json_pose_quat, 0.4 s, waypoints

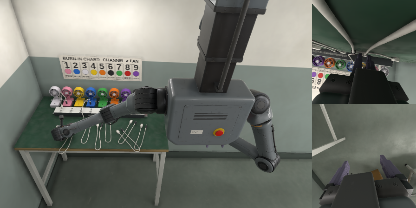R 219 -235 26, 0 0 -100, 0 -100 0, 94. L 393 735 22, 83 -8 -55, 9 100 0, 15. Base. Camera -706 292 1133, 77 -9 -63, -6 -100 7
{"right": {"position": [0.219, -0.235, 0.026], "rotation": [0.000, -1.000, 0.000, -0.001], "gripper": 0.094}, "left": {"position": [0.393, 0.735, 0.022], "rotation": [0.475, 0.043, 0.879, -0.020], "gripper": 0.015}, "base": [0.000, 0.000, 0.000]}

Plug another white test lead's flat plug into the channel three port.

{"left": {"position": [0.409, 0.707, 0.062], "rotation": [0.334, -0.108, 0.936, 0.015], "gripper": 0.000}}
